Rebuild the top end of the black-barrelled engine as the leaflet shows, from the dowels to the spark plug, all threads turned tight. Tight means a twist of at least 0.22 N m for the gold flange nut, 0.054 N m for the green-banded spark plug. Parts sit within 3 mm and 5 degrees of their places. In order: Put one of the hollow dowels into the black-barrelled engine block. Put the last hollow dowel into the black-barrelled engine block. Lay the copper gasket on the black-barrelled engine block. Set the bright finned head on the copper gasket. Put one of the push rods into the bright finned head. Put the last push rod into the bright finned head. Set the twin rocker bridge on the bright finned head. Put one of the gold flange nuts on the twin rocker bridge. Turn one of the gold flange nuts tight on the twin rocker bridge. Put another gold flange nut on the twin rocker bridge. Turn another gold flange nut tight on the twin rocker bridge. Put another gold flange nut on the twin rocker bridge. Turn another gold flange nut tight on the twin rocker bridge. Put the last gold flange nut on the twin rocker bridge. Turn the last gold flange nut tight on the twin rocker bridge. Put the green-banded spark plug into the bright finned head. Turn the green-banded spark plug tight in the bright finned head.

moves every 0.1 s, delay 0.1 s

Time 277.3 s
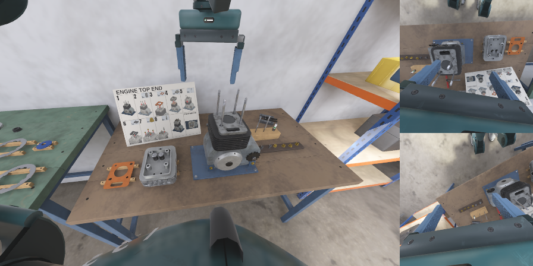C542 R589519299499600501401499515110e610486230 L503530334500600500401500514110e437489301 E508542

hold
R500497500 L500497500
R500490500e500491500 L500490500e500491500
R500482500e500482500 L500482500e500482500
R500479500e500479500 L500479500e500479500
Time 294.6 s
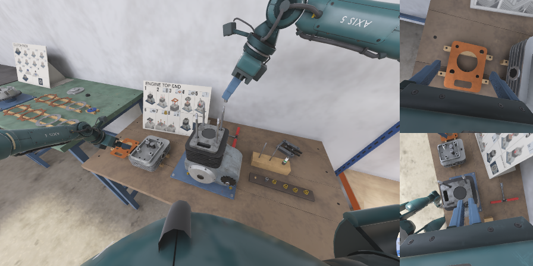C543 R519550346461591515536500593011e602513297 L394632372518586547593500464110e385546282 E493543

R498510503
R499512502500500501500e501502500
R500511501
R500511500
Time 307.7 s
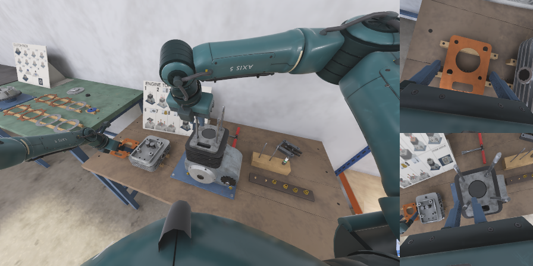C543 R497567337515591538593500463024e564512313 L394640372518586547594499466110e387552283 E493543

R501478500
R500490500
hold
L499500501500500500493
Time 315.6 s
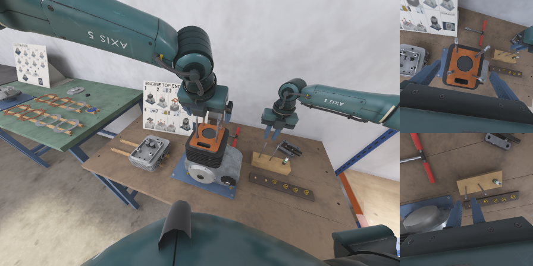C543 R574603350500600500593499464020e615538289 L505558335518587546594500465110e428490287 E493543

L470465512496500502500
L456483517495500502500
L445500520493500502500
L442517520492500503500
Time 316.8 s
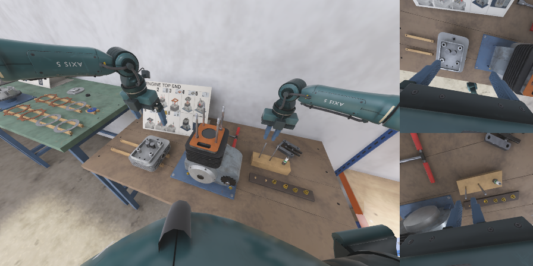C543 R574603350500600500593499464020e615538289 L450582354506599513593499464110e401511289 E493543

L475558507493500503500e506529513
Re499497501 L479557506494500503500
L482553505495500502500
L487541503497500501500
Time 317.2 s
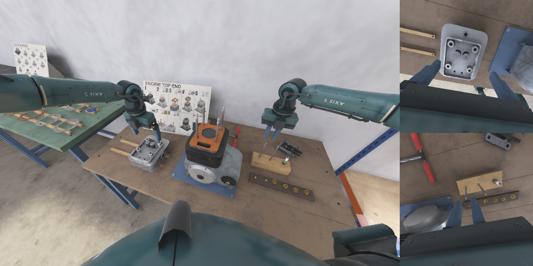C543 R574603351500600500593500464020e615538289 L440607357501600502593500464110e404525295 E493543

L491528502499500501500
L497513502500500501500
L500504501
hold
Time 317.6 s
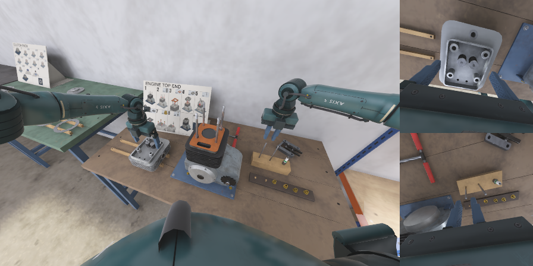C543 R574603350500600500593500464020e615537289 L437617358500600500593500464110e406533297 E493543

hold
L499506499500499500500
L499513499
L499517499500499500500
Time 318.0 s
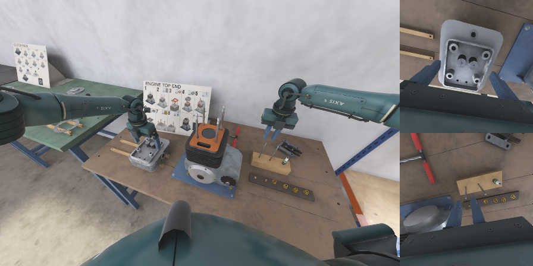C543 R574603350500600500593500464020e615537289 L437619358500600500594500465110e406534297 E493543

L500516500
L500512500
L500507500
L500504500
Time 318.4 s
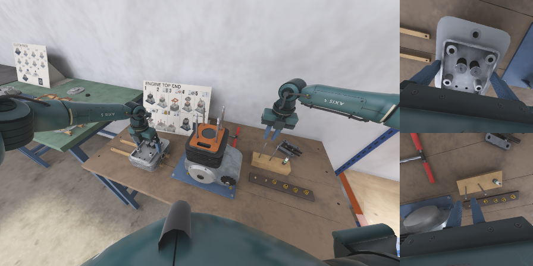C543 R574603350500600500593499464020e615537289 L437625358500600500594500466110e407538298 E493543

L500501500
hold
L500499500500500500475
L500500500
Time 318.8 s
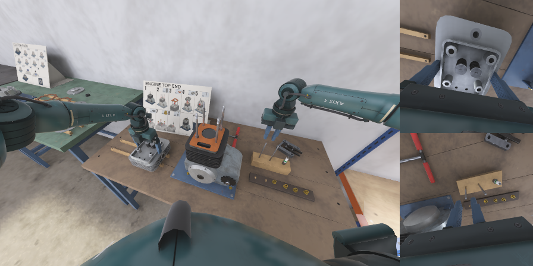C543 R574603350500600500593499464020e615537289 L437626358500600500594500465108e407538298 E493543

hold
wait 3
L500491500
L499481500
L498466502
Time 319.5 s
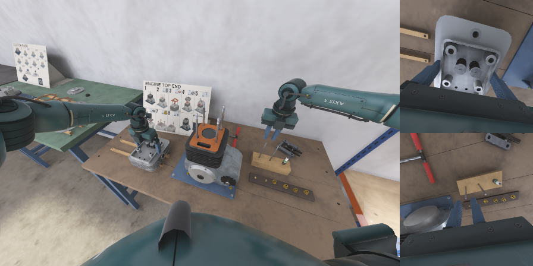C543 R574603350500600500593499464020e615537289 L437626357500600499594500465106e406538298 E493543

L497454504
L497443503
L497440502
L499441502
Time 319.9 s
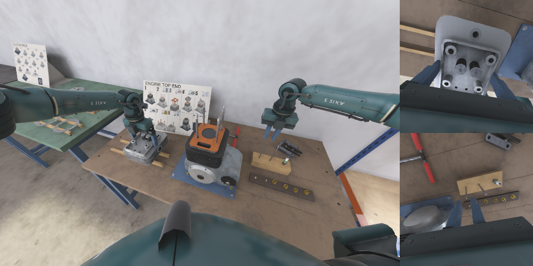C543 R574603350500600499593499464020e615537289 L435610358500600499594500465106e404529295 E493543

L502444500e500473494
L506444500e503473494
L508444499e504475494
L512444498e507476495
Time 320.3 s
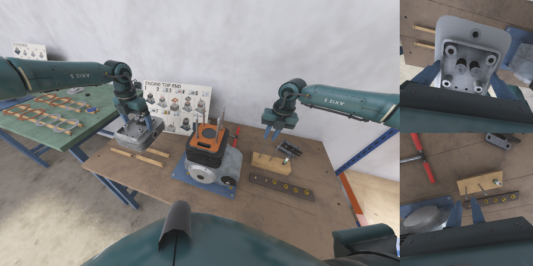C543 R574603350500600499593499464020e615537289 L436587358500600499594500465106e403518292 E493543

L515446497e510476496
L521447495e512477497
L524449494e514478497
L528453493e518479498
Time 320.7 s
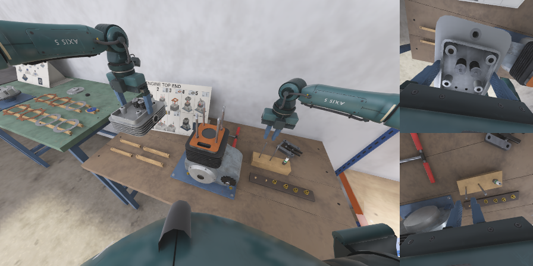C543 R574603350500600500593499464020e615537289 L442566356500600499594500465106e407509291 E493543

L532456492e520481498
L535459491e522482499
L538463490e524483499
L541467489e527485500
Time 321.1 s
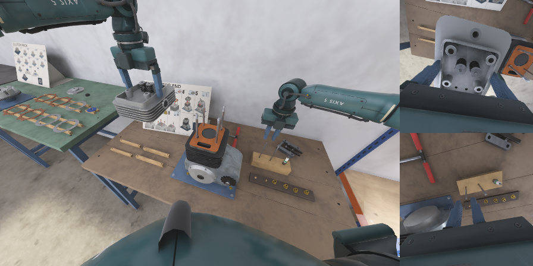C543 R574603350501600499593499464020e615537289 L455549353500600499594500465106e416501290 E493543

L544472489e529488500
L546476488e531490500
L547480487e532491499
L548485487e533494498
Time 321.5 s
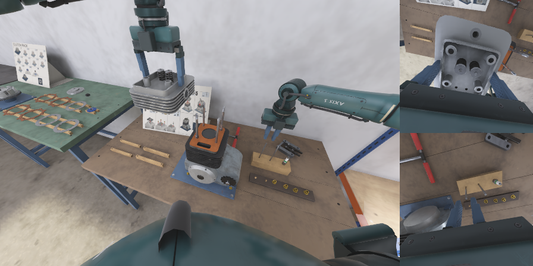C543 R574604350501600499593499464020e615537289 L474538348500600499594500465106e428496291 E493543

L548489487e534496499
L548495487e535499499
L545498488e532502498
L536501490e525503498
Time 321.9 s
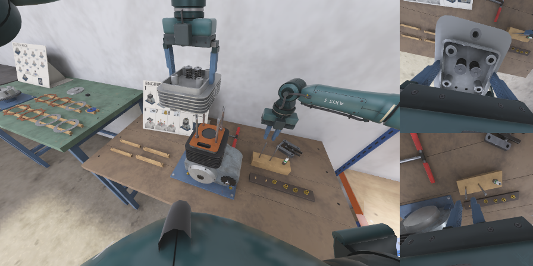C543 R574603350500600500593499464020e615537289 L495536343500600499594500465106e443495291 E493543

L524501493e516503498
L511499496e508501498
L503496498e503500498
Le499498498
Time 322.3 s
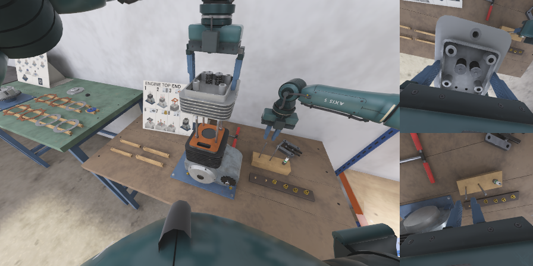C543 R574603350500600500593499464020e615537289 L507538339500600499594500465106e452496291 E493543

hold
hold
hold
L499494498
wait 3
L499500497501500499500
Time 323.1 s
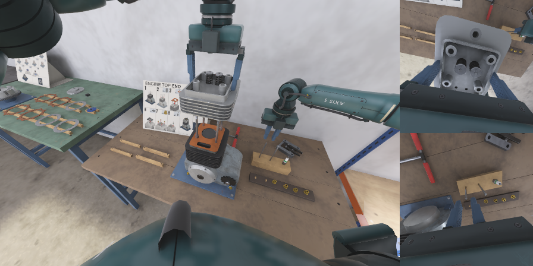C543 R574603350500600500593499464020e615537289 L507538339500600499594500465106e452496291 E493543

L499506496
L499508497
L500506499
L500506499
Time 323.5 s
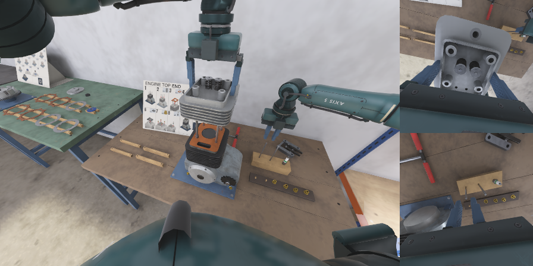C543 R574603350500600500593499464020e615537289 L507542338501600500594499465106e449496292 E493543

L500507499
L500511499
L499516498e497503503
L499518498e497503503
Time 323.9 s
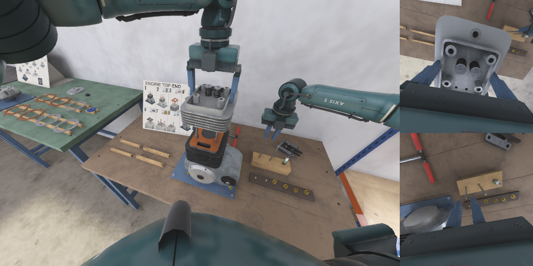C543 R574603350500600500593499464020e615537289 L507548339501600500594499465106e447498293 E493543

L500518499e498505503
L500518499e499506504
L500517498e499506504
L500514499e499505503
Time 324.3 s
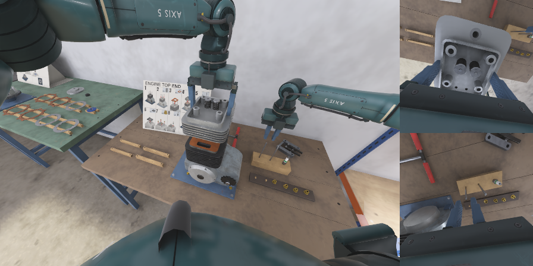C543 R574603350500600499593499464020e615537289 L507559338500600500594500465106e446501295 E493543

L500510499e500504503
L500505499e500502502
L500502499e500501501
L499502499e501500501
